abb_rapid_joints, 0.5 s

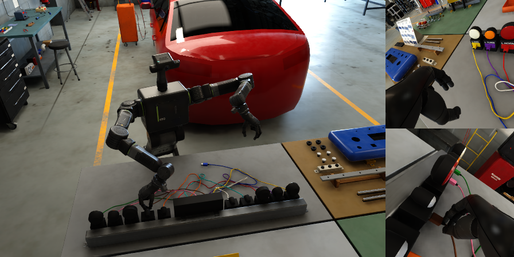R joints 99 26 -119 72 -101 97 -28, 554 -292 51, 11 -6 -99, -24 -97 3, 2, tips 14 37 126, 24 56 126, 7 52 127, -10 40 66, -22 39 59. L joints 133 74 -119 121 -112 83 -91, 440 368 216, 8 -11 -99, -77 -64 1, 44, tips 16 -17 124, 24 -76 125, 6 -76 125, -10 -40 66, -22 -39 60. Torso joints 303. Base. Camera 1603 -457 1191, -78 31 -55, 40 92 -3
T_ROB_R: MoveAbsJ [98.8,26.1,-118.9,72.4,-101.0,97.5,-28.4], vmax, fine, tool0;
T_ROB_R: g_MoveTo 1.6;
T_ROB_R: Set_thumb [13.9,37.4,126.4];
T_ROB_R: Set_index [24.0,56.5,125.9];
T_ROB_R: Set_middle [6.8,51.7,127.1];
T_ROB_R: Set_ring [-9.9,39.9,65.9];
T_ROB_R: Set_little [-21.6,39.3,59.3];
T_ROB_L: MoveAbsJ [132.8,73.8,-119.3,121.4,-111.5,83.2,-91.3], vmax, fine, tool0;
T_ROB_L: g_MoveTo 44.4;
T_ROB_L: Set_thumb [15.5,-16.9,123.9];
T_ROB_L: Set_index [23.5,-76.1,125.2];
T_ROB_L: Set_middle [6.4,-76.5,125.1];
T_ROB_L: Set_ring [-9.9,-40.1,65.7];
T_ROB_L: Set_little [-21.5,-38.9,59.8];
Set_torso [302.9];
Set_base [0.0,0.0,0.0];

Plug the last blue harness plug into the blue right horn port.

T_ROB_R: MoveAbsJ [98.2,24.1,-118.6,67.1,-101.3,96.8,-31.4], vmax, fine, tool0;
T_ROB_R: g_MoveTo 0.0;
T_ROB_R: Set_thumb [20.0,82.4,101.5];
T_ROB_R: Set_index [18.8,33.6,115.8];
T_ROB_R: Set_middle [4.5,32.3,113.8];
T_ROB_R: Set_ring [-9.8,40.4,61.2];
T_ROB_R: Set_little [-20.5,39.3,56.0];
T_ROB_L: MoveAbsJ [132.6,73.6,-119.4,120.9,-111.5,83.0,-91.4], vmax, fine, tool0;
T_ROB_L: g_MoveTo 44.0;
T_ROB_L: Set_thumb [15.5,-17.2,123.9];
T_ROB_L: Set_index [23.5,-76.0,125.2];
T_ROB_L: Set_middle [6.4,-76.0,125.2];
T_ROB_L: Set_ring [-9.9,-40.2,65.9];
T_ROB_L: Set_little [-21.6,-39.5,60.0];
Set_base [-0.4,0.0,-0.1];
